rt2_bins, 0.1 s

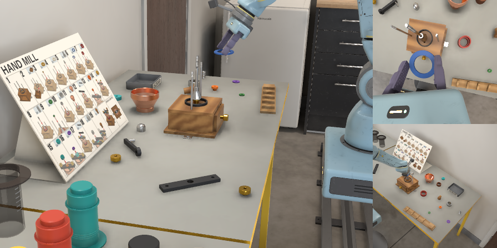R 504 -72 993, 53 19 -83, 38 -93 3, 54. Base. Camera 230 1432 1312, 23 -91 -35, -97 -25 2

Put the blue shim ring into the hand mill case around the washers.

0 136 134 133 131 127 113 96 128 128 128
